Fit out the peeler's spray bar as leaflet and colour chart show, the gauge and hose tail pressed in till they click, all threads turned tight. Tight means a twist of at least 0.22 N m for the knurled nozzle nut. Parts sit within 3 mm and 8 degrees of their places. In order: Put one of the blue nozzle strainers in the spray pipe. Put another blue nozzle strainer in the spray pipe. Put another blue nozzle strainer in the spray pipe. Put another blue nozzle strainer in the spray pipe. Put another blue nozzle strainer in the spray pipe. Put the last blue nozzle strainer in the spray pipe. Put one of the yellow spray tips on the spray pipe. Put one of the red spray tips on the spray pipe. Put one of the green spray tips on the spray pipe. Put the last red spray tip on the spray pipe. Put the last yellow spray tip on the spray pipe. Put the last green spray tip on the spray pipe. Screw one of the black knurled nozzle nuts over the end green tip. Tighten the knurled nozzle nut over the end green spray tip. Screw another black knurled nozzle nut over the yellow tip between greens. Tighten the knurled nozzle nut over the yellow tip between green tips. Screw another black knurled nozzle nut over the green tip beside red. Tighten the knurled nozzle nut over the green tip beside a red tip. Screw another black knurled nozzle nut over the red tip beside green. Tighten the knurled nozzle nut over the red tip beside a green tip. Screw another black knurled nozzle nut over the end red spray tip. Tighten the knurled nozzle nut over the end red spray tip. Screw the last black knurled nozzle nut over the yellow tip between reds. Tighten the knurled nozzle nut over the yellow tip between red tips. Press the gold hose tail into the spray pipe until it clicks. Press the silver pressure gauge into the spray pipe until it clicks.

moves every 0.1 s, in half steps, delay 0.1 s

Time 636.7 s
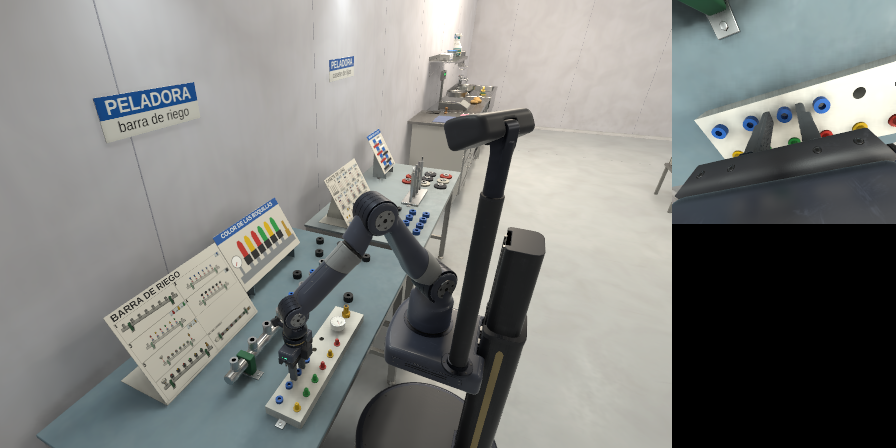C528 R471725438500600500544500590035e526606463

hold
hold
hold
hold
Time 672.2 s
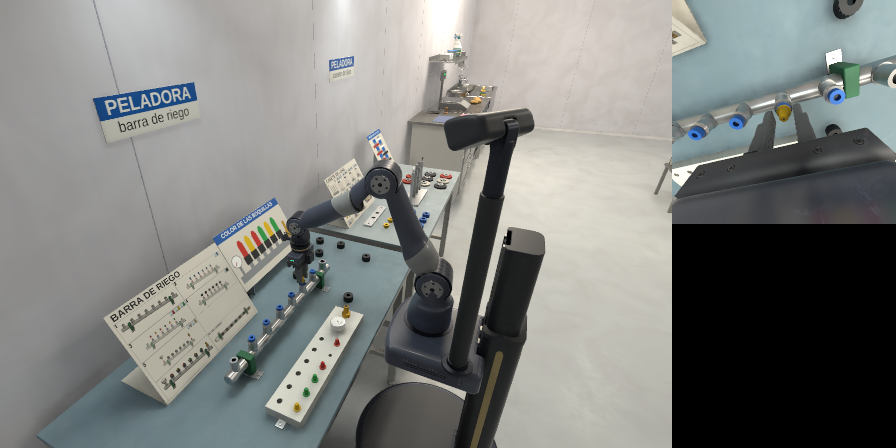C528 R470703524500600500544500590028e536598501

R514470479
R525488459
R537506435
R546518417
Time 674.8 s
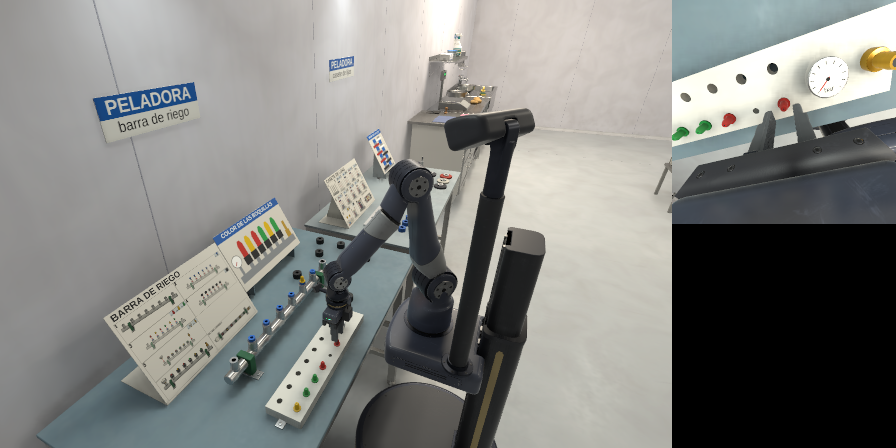C528 R501717466500600500544500590028e550591479

R502528500
R501524502
R501516502
R502510500
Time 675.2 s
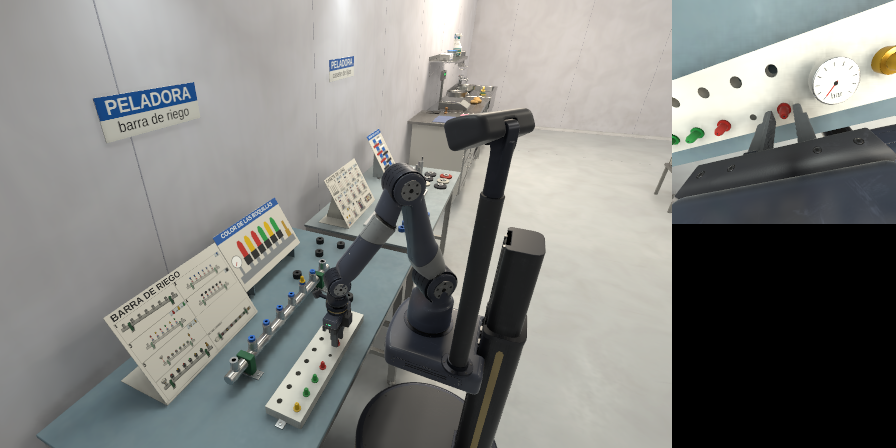C528 R501723466500600500544500590028e544593477

R502504500
hold
hold
R501498502500500500481
hold
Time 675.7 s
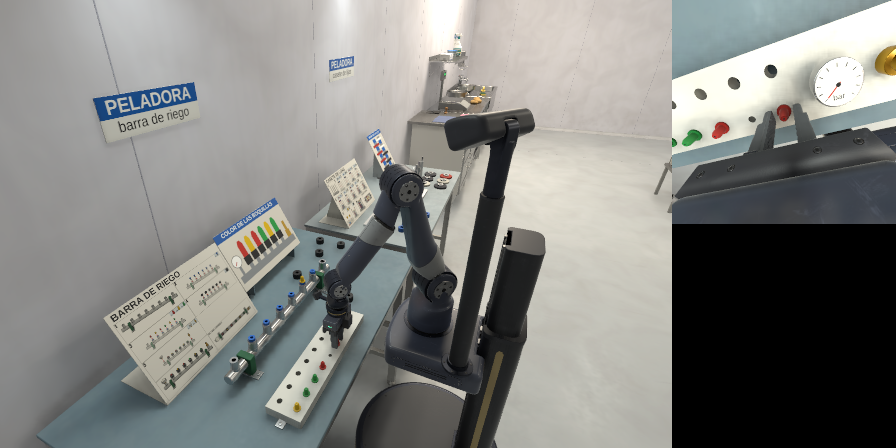C528 R501723466500600500544500590027e544593477

hold
hold
hold
hold
R500496500500500500496
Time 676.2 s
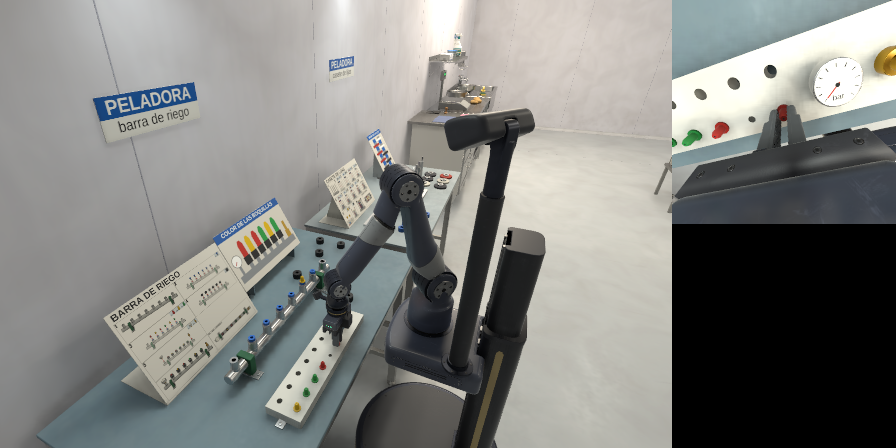C528 R501723466500600500544500590012e544593477

R500478500
R500454502
R488428507
R471412516
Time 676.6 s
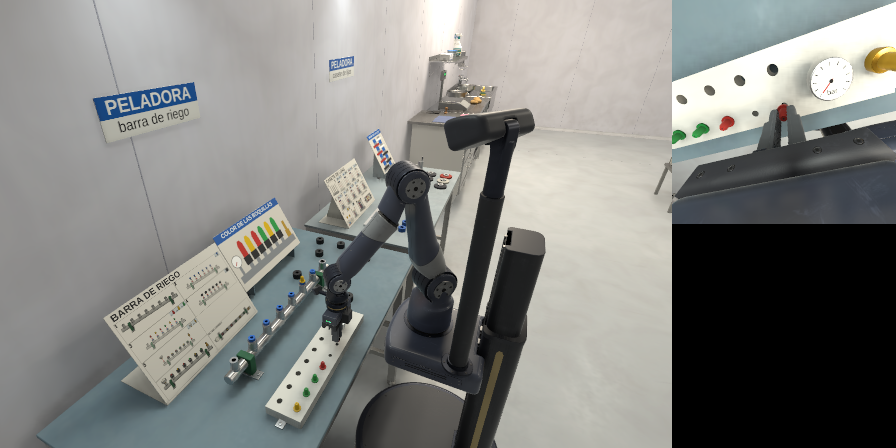C528 R500716466500600500544500590012e548591478

R452418527
R431430538
R415452545500500500500
R407470549
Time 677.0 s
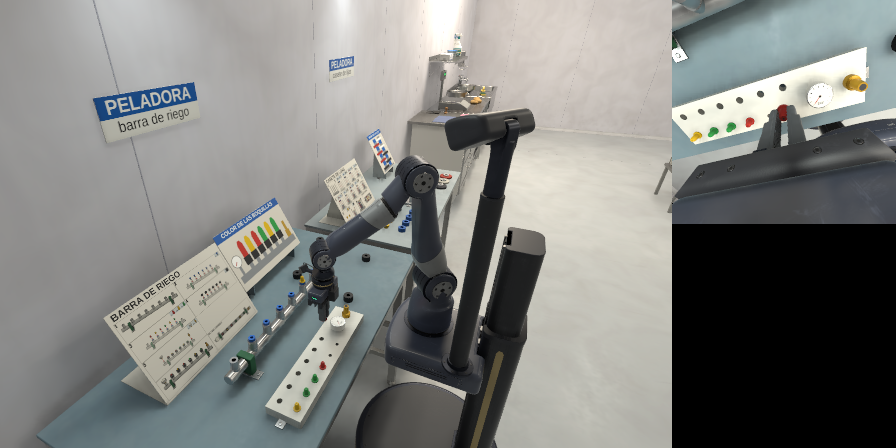C528 R488700472500600500544500590012e555589482

R405478550
R403480550
R405480548
R412482546
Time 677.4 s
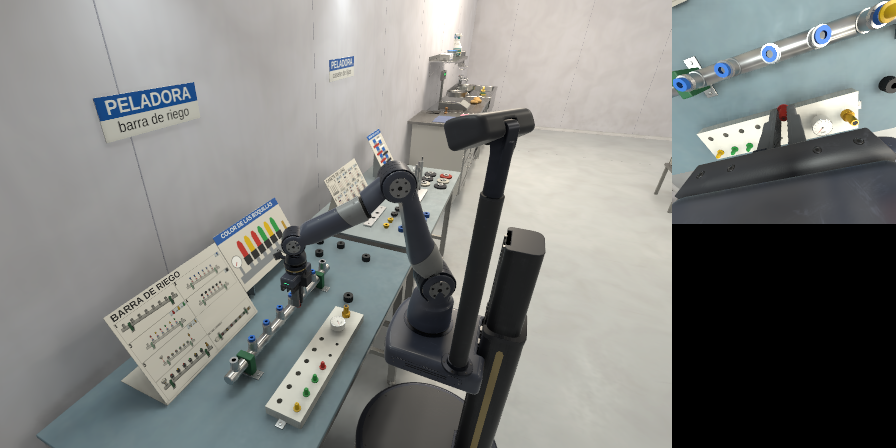C528 R467695483501600500544500590012e542593485

R431492536
R452504527
R476514515
R493518504
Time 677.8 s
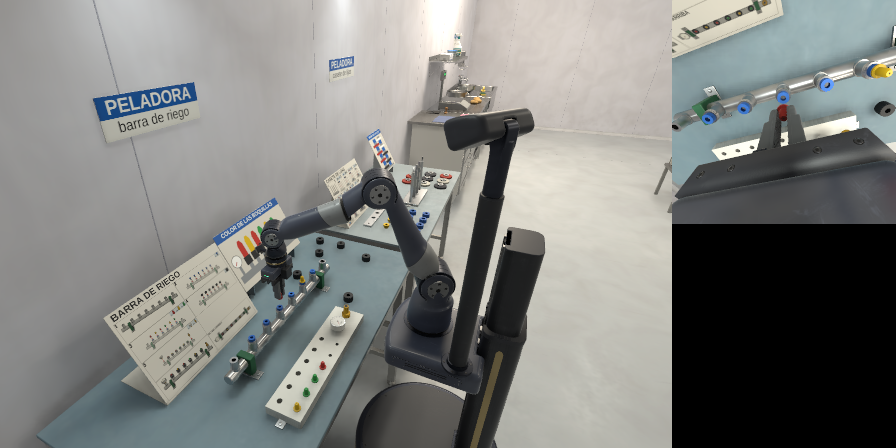C528 R454695490501600500544500590012e530599487

R502514500
R504508501
R504504501
hold
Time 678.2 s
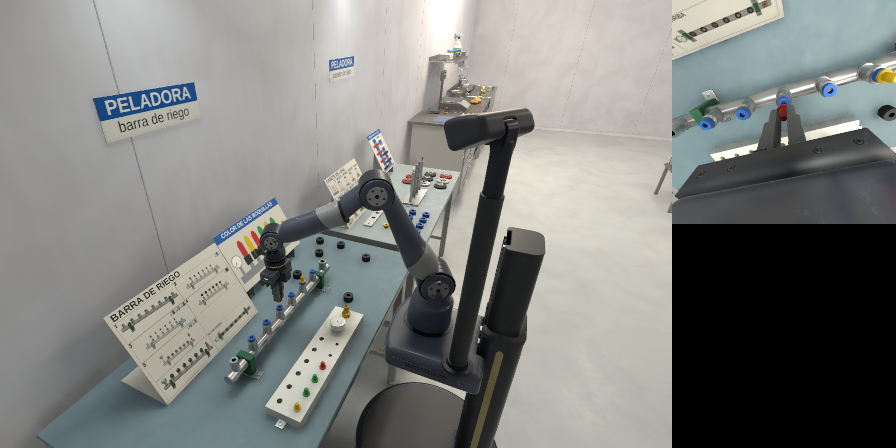C528 R453697490500600500544500590012e529601488

hold
R502498500
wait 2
R502508500
R502518500
R502522500
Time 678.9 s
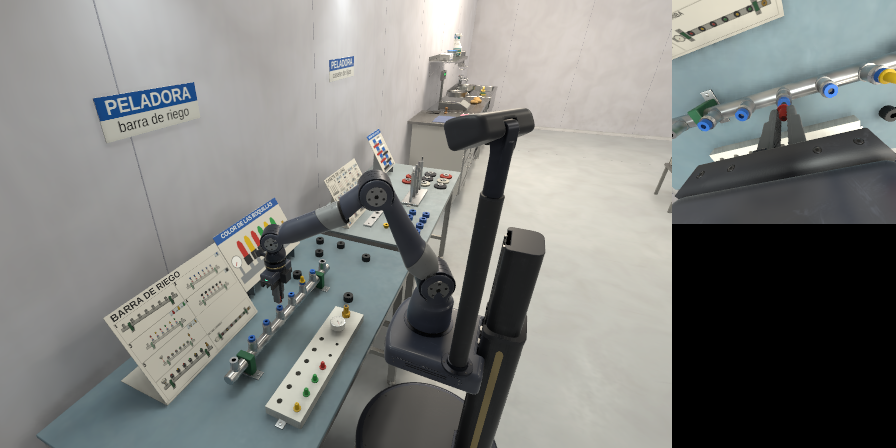C528 R453699490500600500544500590012e528601488

R501522502
R501518502
R502512500
hold
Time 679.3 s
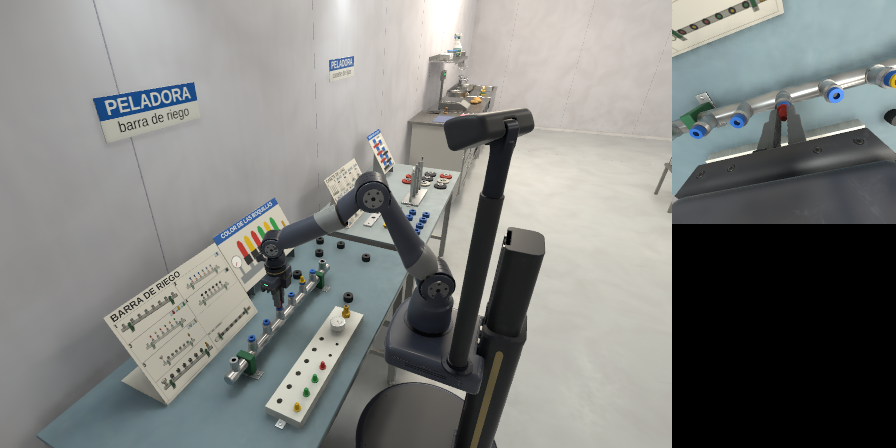C528 R453704490500600500544500590012e526602488

hold
hold
hold
R502500500500500500516
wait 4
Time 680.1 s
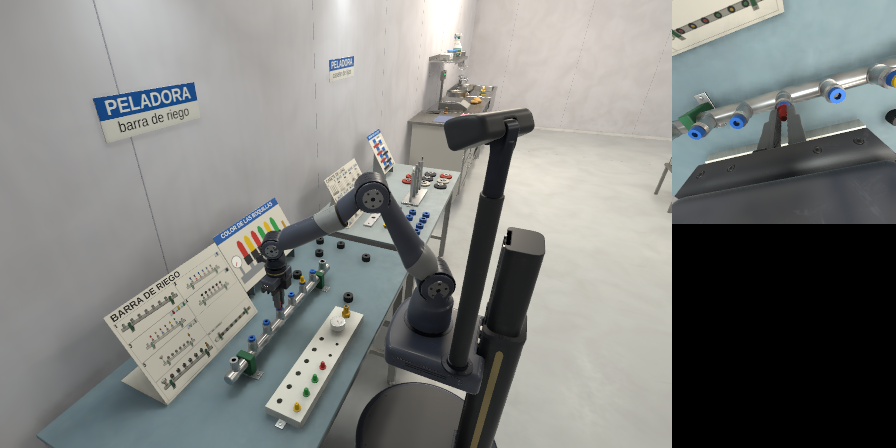C528 R453704490500600500544500590017e526602488

hold
hold
hold
R501494502
R501478502
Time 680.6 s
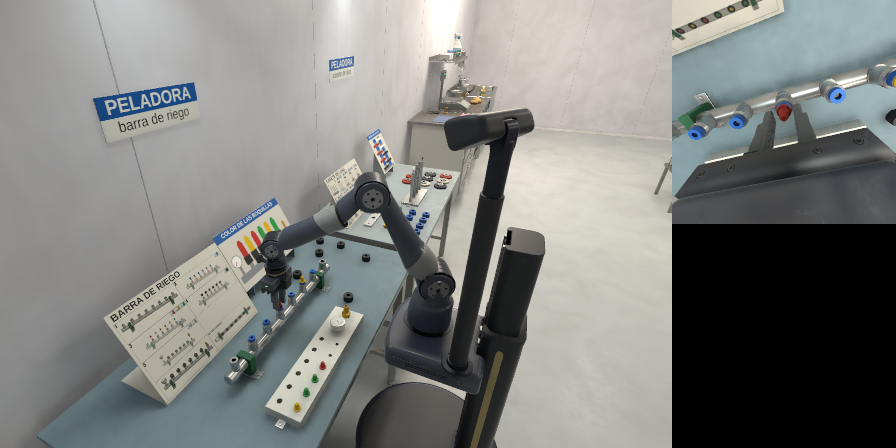C528 R453704490500600500544500590028e526602488

R504462499
R510464486
R518478469
R532496446
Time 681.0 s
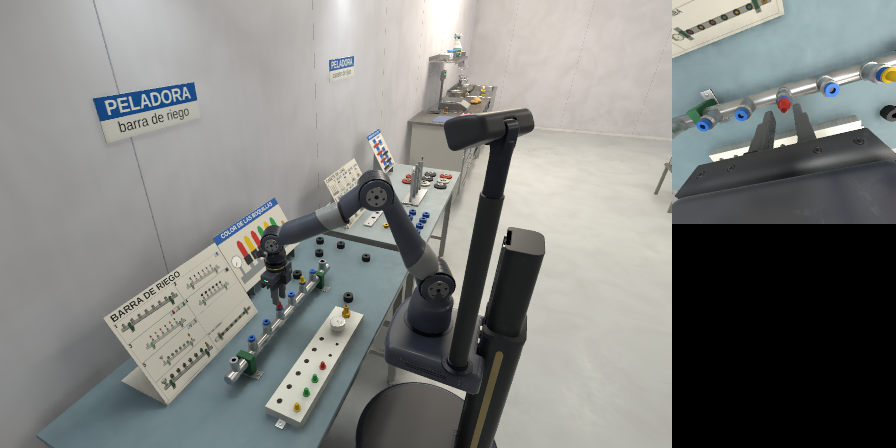C528 R454698489500600500544500590028e529600487

R543512426
R548520415
R551524410
R551522410
